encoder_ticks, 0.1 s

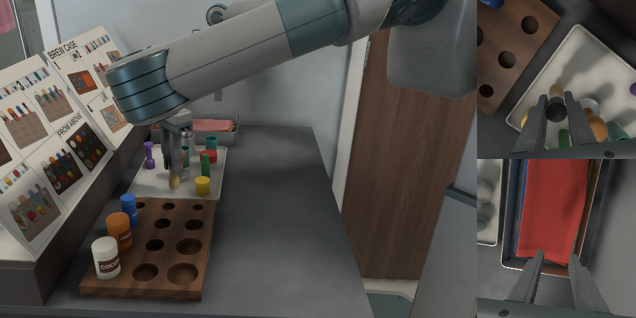R joints 78 -12 -87 34 79 -83 -3, 733 104 143, 0 0 -100, 75 -66 0, 39. L joints 39 69 -57 112 69 -82 -47, 481 444 83, 0 0 -100, 100 6 0, 26. Torso joints 794. Base. Camera -319 894 571, 68 -57 -46, -64 -77 1
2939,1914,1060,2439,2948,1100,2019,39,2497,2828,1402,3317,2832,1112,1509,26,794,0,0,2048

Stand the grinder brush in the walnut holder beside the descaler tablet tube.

2939,1915,1060,2440,2948,1100,2020,39,2518,2864,1421,3337,2872,1084,1501,21,794,0,0,2048
